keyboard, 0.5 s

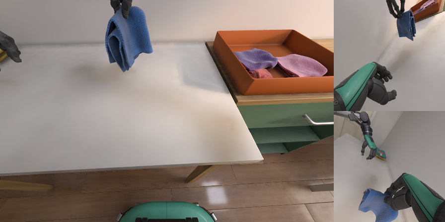R -109 82 358, -24 97 11, -89 -26 38, 0, tips 15 36 125, 21 50 126, 5 51 126, -13 47 122, -28 49 109. L -415 169 280, 7 99 9, -57 11 -81, 32, tips 15 -23 124, 21 -70 125, 4 -70 125, -13 -71 122, -28 -72 109. Base. Head 0 32. Camera 1086, 0 81 59, 100 0 0

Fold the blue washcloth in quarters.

R> d2 r1
